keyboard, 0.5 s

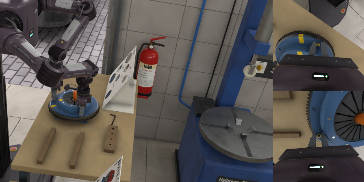R -143 1040 1445, 0 100 0, -4 0 100, 17. L -317 1038 1558, -1 100 0, -39 0 92, 17. Base. Camera 1119, 8 51 86, 99 -15 0

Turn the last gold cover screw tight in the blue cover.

R> d1 r7 s2 q47 L> a4 r7 q46
